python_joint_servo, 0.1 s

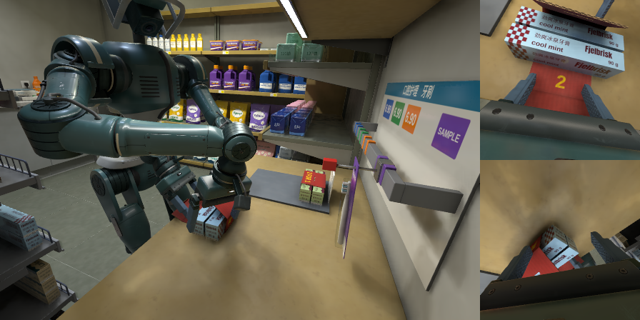R joints 69 37 -77 77 -94 98 -114, 479 -220 63, -29 4 -96, -44 -89 9, 108. L joints 51 -14 -100 86 11 -104 -73, 365 -139 17, 69 9 -72, 13 -99 0, 84. Torso joints 438. Base. Camera 720 -580 372, -42 84 -34, 89 46 4
right.servo_j([1.204, 0.643, -1.336, 1.336, -1.637, 1.718, -1.990])
right.gripper.move(0.108)
left.servo_j([0.895, -0.239, -1.738, 1.509, 0.190, -1.811, -1.281])
left.gripper.move(0.084)
torso.move(0.438)
base.move(0.000, 0.000, 0.000)

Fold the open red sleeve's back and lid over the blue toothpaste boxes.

right.servo_j([1.197, 0.651, -1.340, 1.356, -1.646, 1.710, -1.986])
left.servo_j([0.890, -0.234, -1.738, 1.500, 0.200, -1.792, -1.286])
torso.move(0.437)
